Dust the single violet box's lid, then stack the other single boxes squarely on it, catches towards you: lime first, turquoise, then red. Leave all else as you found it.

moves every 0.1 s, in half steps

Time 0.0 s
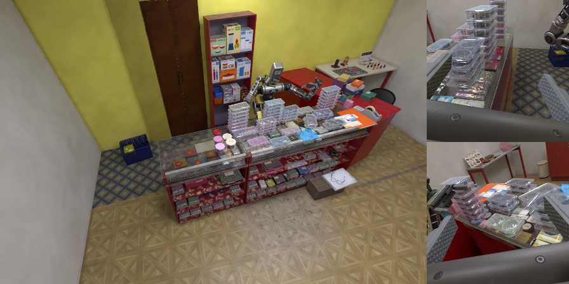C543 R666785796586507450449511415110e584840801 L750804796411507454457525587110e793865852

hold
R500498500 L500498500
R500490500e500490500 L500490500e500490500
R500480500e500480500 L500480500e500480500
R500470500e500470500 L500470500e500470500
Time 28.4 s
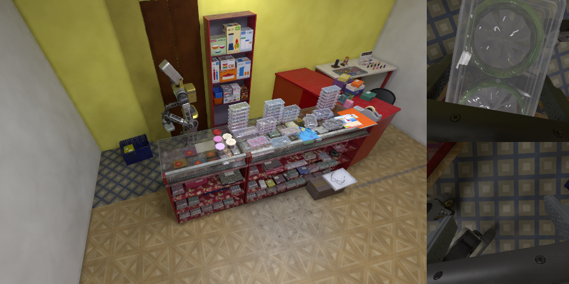C543 R319906785487591462405500531110e390851847 L337879738483594530587500550100e415856713

B565500501
B563500501
B561500502
B559500502
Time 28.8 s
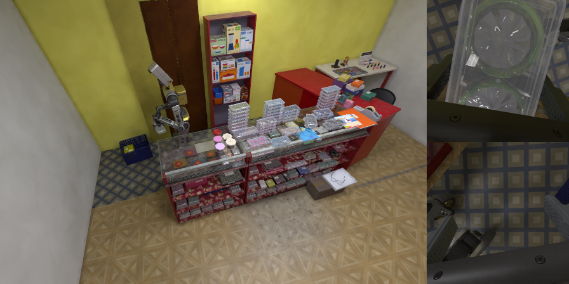C543 R293906775487591462405500531110e363851837 L311879728483594530587500550100e389856704

B556500502
B554500501
B552500501
B549500501
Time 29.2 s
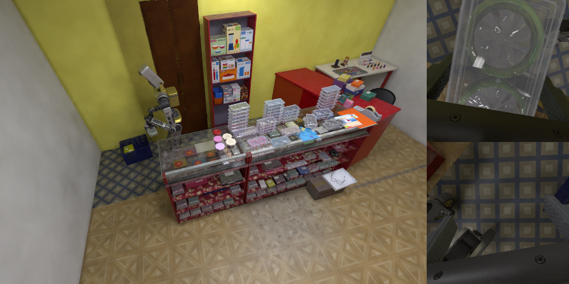C543 R271906767487591462405500530110e340851829 L289879720483594530586500550100e367856696

B546500502
B543500501
B541500501
B538500501
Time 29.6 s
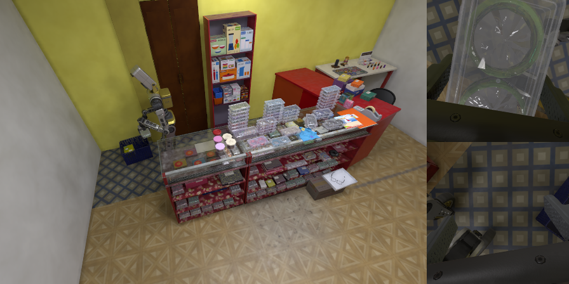C543 R253906760488591462405500530110e322851822 L272879713483594530586500551100e349856689

B535500501
B532500501
B529500501
B525500501
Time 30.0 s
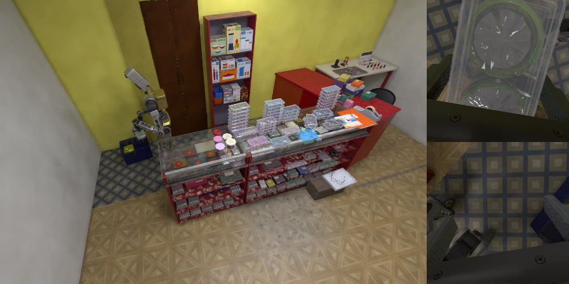C543 R241906755488591462405500530110e308851817 L259879708483594530586500551100e336856684

B522500501
B519500500
B516500500
B512500500
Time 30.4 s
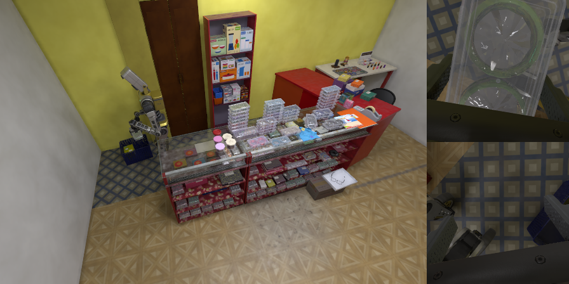C543 R233906752488591461405500530110e300851814 L252879705483594530586500551100e328856681

B509500500
B505500500
B502500501
B503500505
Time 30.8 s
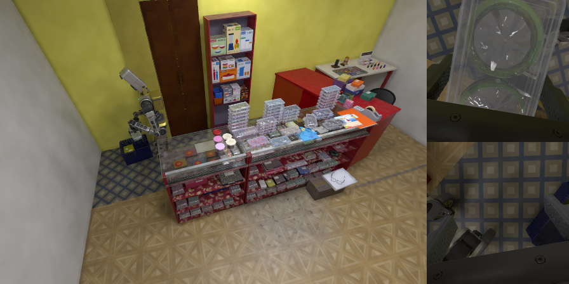C543 R232906751488591461404500530110e298851813 L250879705483594530586500551100e326856680

B508500512
B513500520
B519501529
B524501537
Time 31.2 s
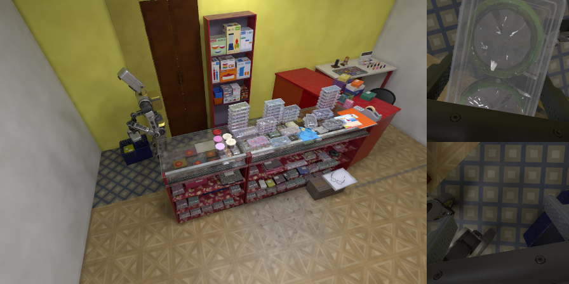C543 R225906743490591461403499523110e289851810 L248879698481594528582500557100e324856680

B529501545
B533501551
B537502558
R500500497 L501500498 B541503564
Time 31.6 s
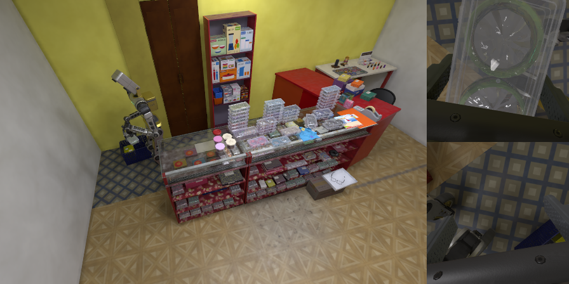C543 R213906724497591460400500507110e267851801 L242879683476594525572500570100e321856677

B544503569
B547503573
B549503576
B550504579
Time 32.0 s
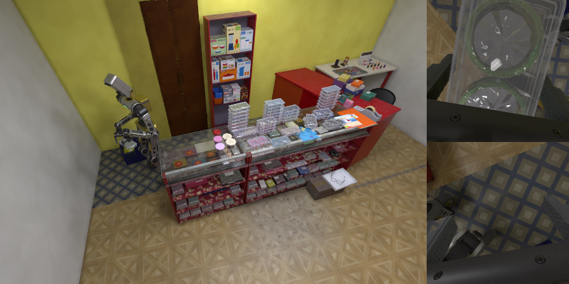C543 R202906693506591460401500484110e237851781 L239879660471594519554500584100e318856673

B551504581
B552504582
B552504582
B551504580
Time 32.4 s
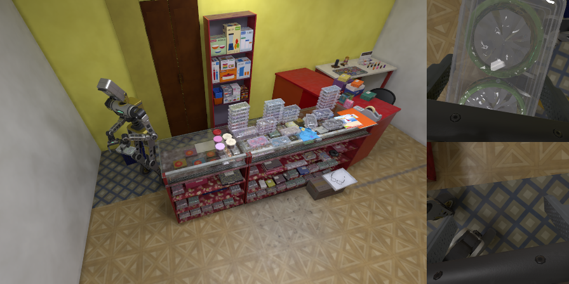C543 R197906658516591463408500460110e210851752 L242879636468594511531500595100e315856667

B550504578
B548503576
B546503572
B543503568
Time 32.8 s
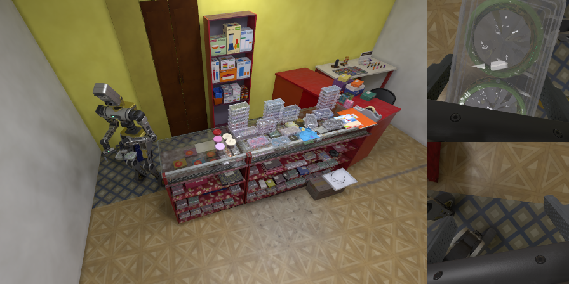C543 R201906626524591467420500440110e192851720 L250879614466594504509500600100e314856662

B540503563
B536502557
L500498500 B532501549
B527501542
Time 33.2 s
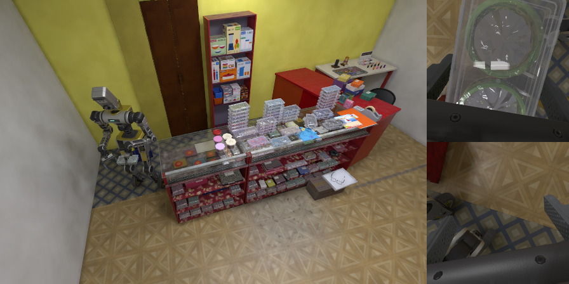C543 R208906606528592471430500429110e184851693 L258879601466594498494500600100e314856657

B522501535
R500500502 B517500527
B512500519
R498500502 B506500511
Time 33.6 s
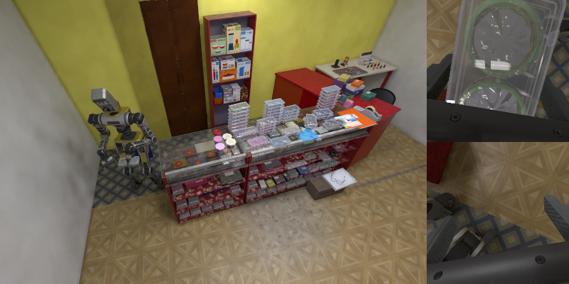C543 R213906594531591474436500423110e181851680 L263879594466594495485500599100e314856655

hold
B501500501
B502500502
B503500504
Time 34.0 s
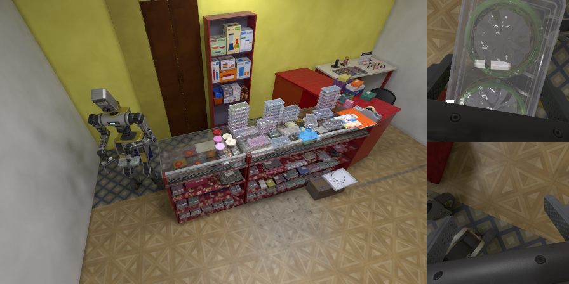C543 R214906594531591474437500422110e181851678 L264879594466594495484500599100e314856655

B504500505
B505500507
B505500508
B506500510
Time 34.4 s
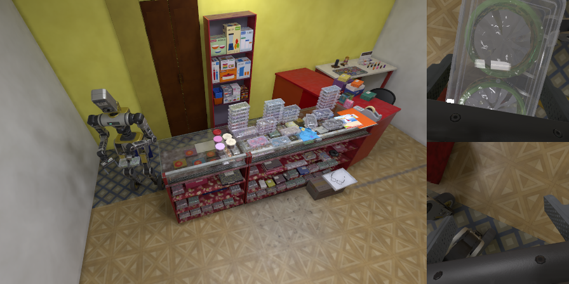C543 R215906591532591475439500421110e181851675 L265879592466594494482500598100e315856654

B507500511
B508500512
B508500513
B509500514
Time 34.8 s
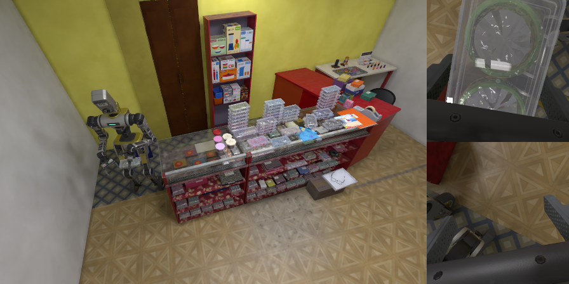C543 R217906587533591476441500419110e180851670 L268879590466594493479500598100e315856653

B509500514
B510500515
B510500516
B510500516
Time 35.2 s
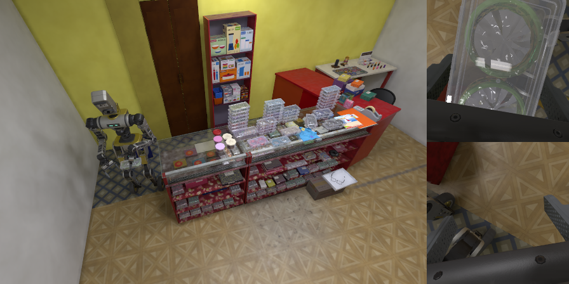C543 R221906581534591478446500416110e180851662 L271879586467594491474500597100e315856652

B510500516
B511500517
B511500517
B511501517
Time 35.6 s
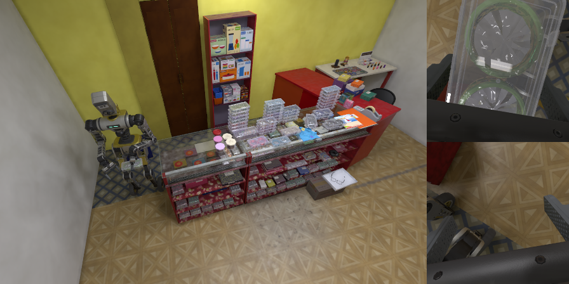C543 R225906575535591479450500413110e180851654 L275879583467594490469500595100e315856651

B510501516
B510500516
L498498499 B510500516
B510500515
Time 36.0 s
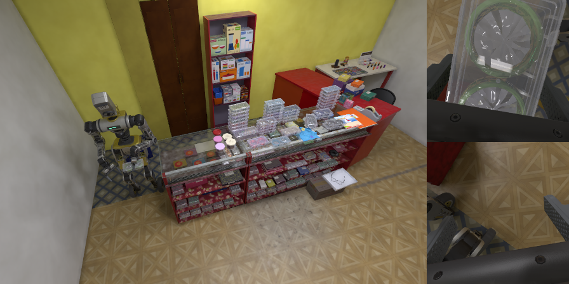C543 R230906569536591481454500411110e180851646 L279879580468594488464500593100e316856650

L500500500 B509500514
B509500514
B508500513
B507500512
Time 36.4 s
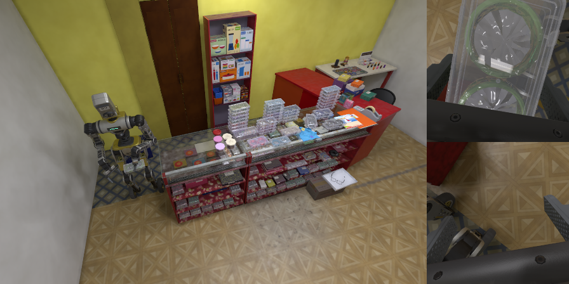C543 R233906565537591483458500409110e181851639 L282879577468594487461500592100e316856649

B507500510
B506500509
B505500508
B504500507
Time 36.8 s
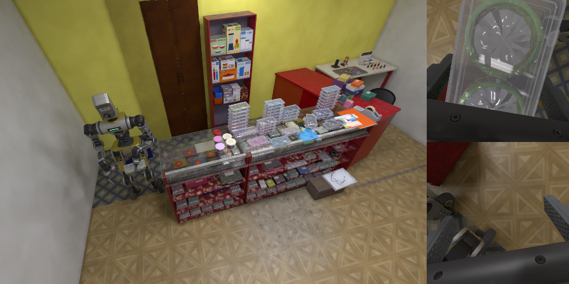C543 R236906562537591484460500408110e182851635 L284879576469594486458500591100e316856648

B504500506
B503500504
B502500503
hold
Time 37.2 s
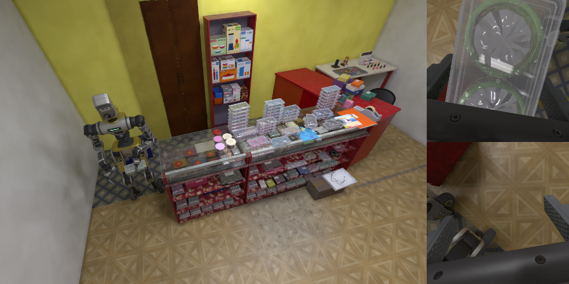C543 R237906561537591484462500408110e182851633 L285879575469594486457500590100e317856648

hold
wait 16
B500500497
B500500486
B500500469
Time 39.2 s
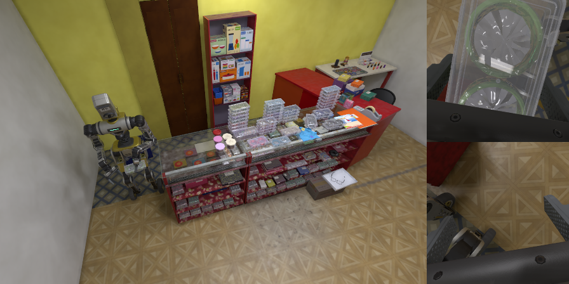C543 R236906561537591483460500408110e182851634 L284879575469594486459500591100e317856647

B500500453
B500500442
R497500501 L498498499 B500500437
B500500439
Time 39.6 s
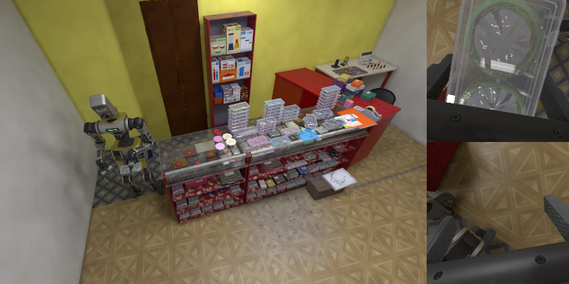C543 R224906565534591478446500416110e183851645 L274879570467594491474500597100e318856636

B500500447
B500500460
L502500500 B500500477
R502500498 B502500493
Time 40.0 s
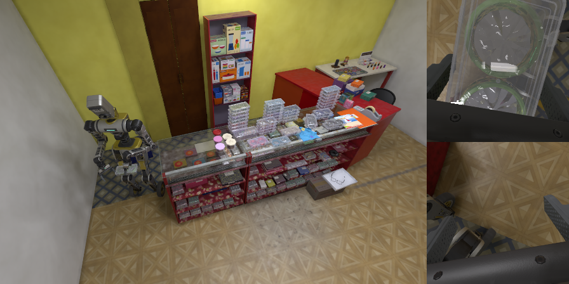C543 R215906569531591474435500424110e184851654 L265879568466594496486500599100e317856627

B507500503
B515500507
B524500510
B533500512
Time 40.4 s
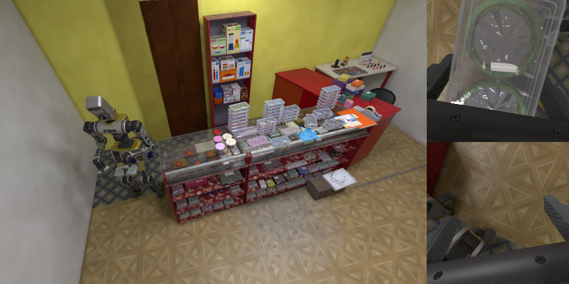C543 R216906562531591474437499423110e184851646 L266879562466594495485500599100e317856622

B541501515
B548501517
B553501520
B558501522
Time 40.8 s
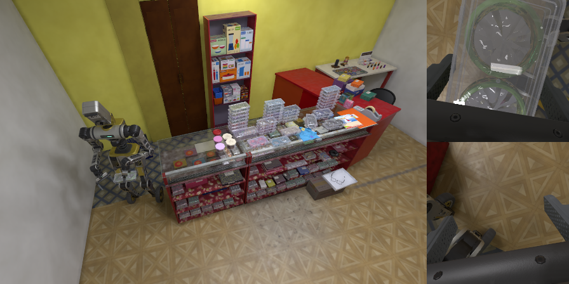C543 R220906540532591476441500419110e183851623 L270879543466594493480500598100e318856606

B563501524
B566501525
B568502525
L502498501 B569502526
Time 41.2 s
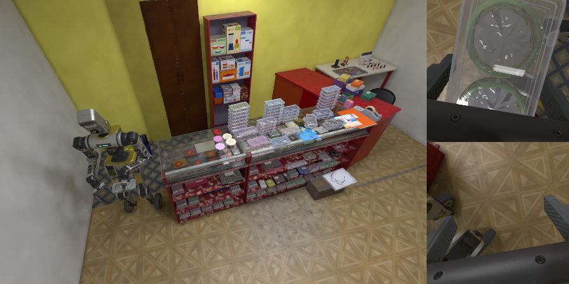C543 R227906509534591478447500415110e184851589 L277879516467594491472500596100e320856582

B570502526
B569502526
B566501525
B562501523
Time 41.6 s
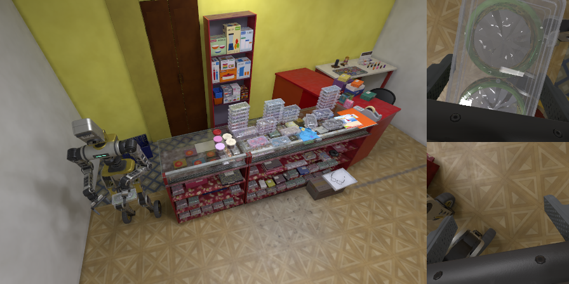C543 R237906477536591481454500411110e188851554 L287879488468594488465500594100e324856558

B558501522
B554501520
B548501518
B540501515
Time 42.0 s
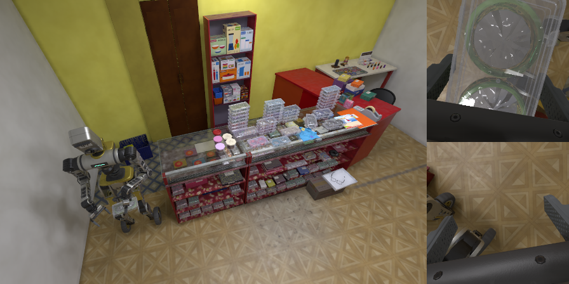C543 R247906453537591483460500409110e193851526 L296879466469594486459499591100e329856538

B532501512
B525500509
B517500506
B508500503
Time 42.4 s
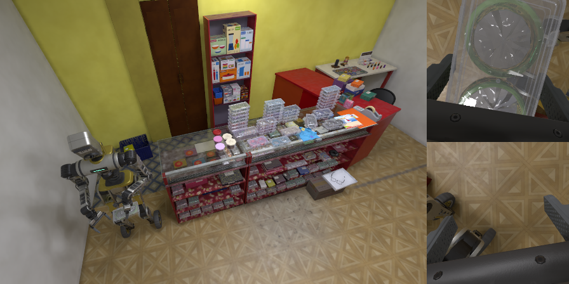C543 R252906441537592485462500407110e196851513 L300879456469594486456499590100e331856529

B504500504
L499498502 B507500510
B515500520
B523500530
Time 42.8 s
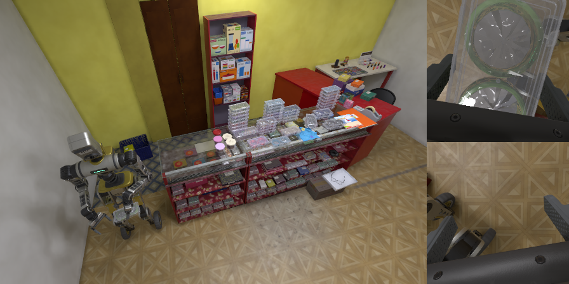C543 R256906438538591485465500406110e198851508 L303879454470594484453500589100e332856528

B531501539
B537502547
R503500499 B543502554
B548502561
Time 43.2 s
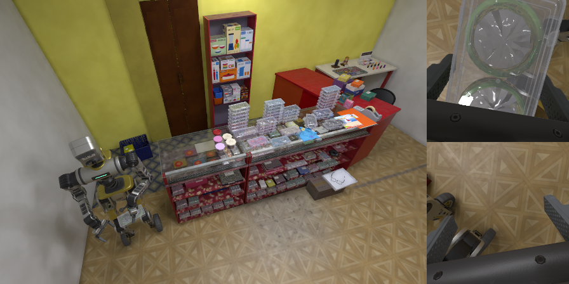C543 R272906423539591491478499402110e205851484 L316879446472594480442500581100e335856522

B552503567
L502500501 B555504571
B558504575
B561504578
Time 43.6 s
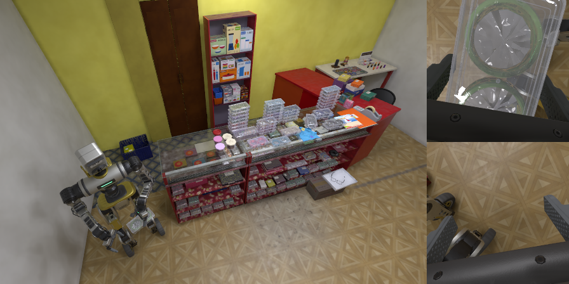C543 R301906404540591500500500400110e222851449 L339879436477594475426500567100e341856515

B562505580
B562505581
B562505580
B560504578
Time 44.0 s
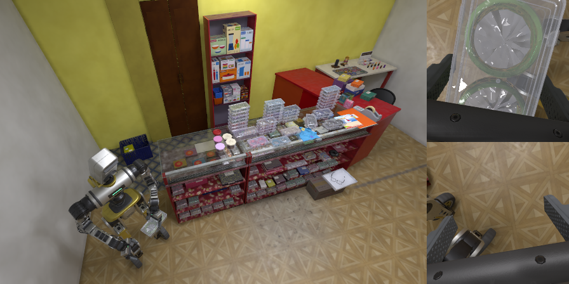C543 R337906391539591509524500403110e250851415 L367879431484594470412500547100e349856508

B558504575
B555504571
B551504566
B546503560
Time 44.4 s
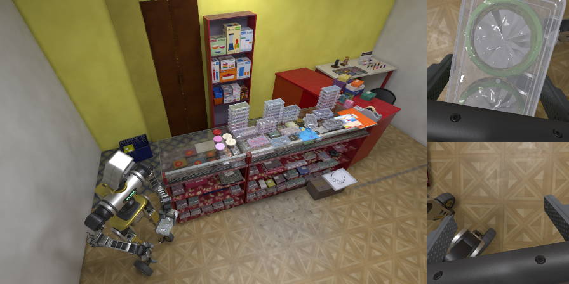C543 R372906387536591518545500411110e282851392 L392879433491594467404500526100e358856504

B541502553
B535501546
B529501537
B522500528
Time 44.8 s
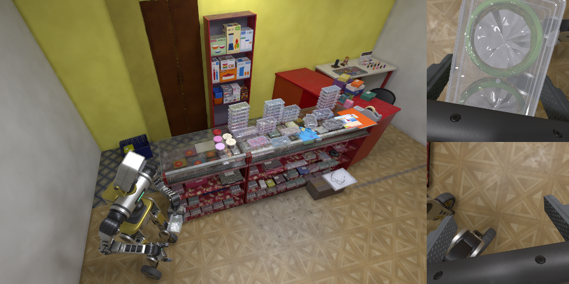C543 R395906389533592523557500418110e305851381 L408879437495594466401500512100e364856503

B515500519
R498500498 L498498498 B507500510
hold
hold
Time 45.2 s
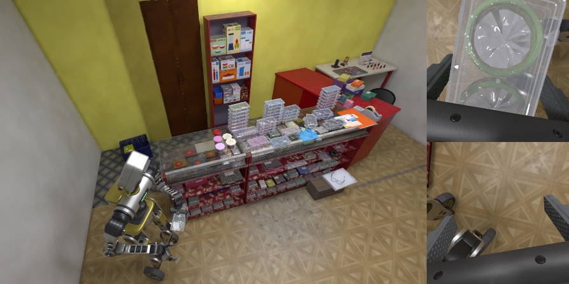C543 R400906390532591524560500420110e311851378 L412879438497594466400500509100e366856502

hold
L502500500
hold
hold
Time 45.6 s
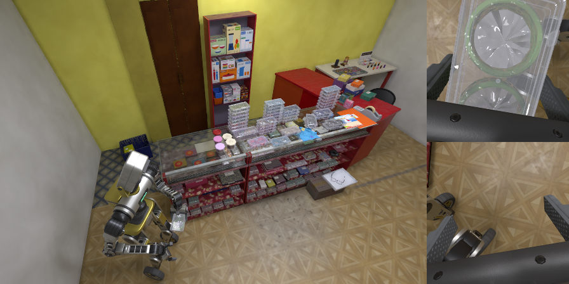C543 R400906390533591524560500420110e310851378 L412879438497594466400500509100e366856502

R502494498 L504494504
R515460487500502500500 L526476522e545496528
R528426471500506500500 L550454542e583486555
R535410467500506500500 L561444551e600472567
